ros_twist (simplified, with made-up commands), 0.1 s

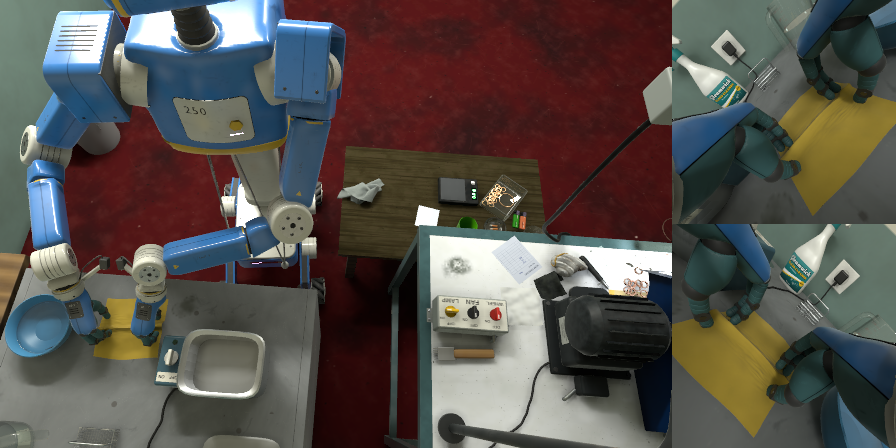R 513 -321 865, 1 6 -100, 99 12 2, 26, tips 15 25 124, 21 66 126, 4 65 125. L 519 -201 865, -1 -6 -100, -97 23 -1, 24, tips 15 -26 124, 21 -63 125, 4 -66 125. Base. Camera 721 227 1981, -38 3 -92, 4 100 2

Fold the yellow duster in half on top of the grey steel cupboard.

right_twist: {linear: {x: -0.007, y: 0.001, z: -0.002}, angular: {x: 0.00, y: 0.00, z: 0.00}}
right_gripper: {position: 0.019}
right_thumb: {thumb_x: -0.002, thumb_y: 0.025, thumb_z: -0.005}
right_index: {index_x: 0.000, index_y: -0.029, index_z: 0.000}
right_middle: {middle_x: 0.000, middle_y: -0.017, middle_z: -0.002}
left_twist: {linear: {x: -0.007, y: -0.002, z: 0.000}, angular: {x: 0.00, y: 0.00, z: 0.00}}
left_gripper: {position: 0.017}
left_thumb: {thumb_x: 0.007, thumb_y: -0.019, thumb_z: 0.000}
left_index: {index_x: 0.000, index_y: 0.015, index_z: 0.002}
left_middle: {middle_x: 0.000, middle_y: 0.012, middle_z: 0.000}
cmd_vel: {linear: {x: 0.000, y: 0.000}, angular: {z: 0.00}}
